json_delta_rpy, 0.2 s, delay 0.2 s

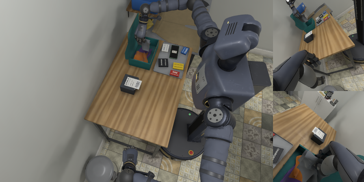R 449 -421 233, -3 -12 -99, 23 97 -12, 0, tips 15 35 123, 26 46 124, 4 47 126, -13 47 122, -28 49 109. L 427 383 193, 1 0 -100, -3 100 0, 38, tips 15 -20 125, 21 -73 125, 4 -73 126, -13 -73 121, -28 -76 109. Base. Camera 386 500 1217, 6 -46 -89, -99 -11 -1

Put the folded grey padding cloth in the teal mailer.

{"right": {"position": {"x": -4.0, "y": -34.7, "z": -11.8}, "rotation": {"roll": -0.2, "pitch": 0.0, "yaw": 0.6}}, "left": {"grip": 0.40}}
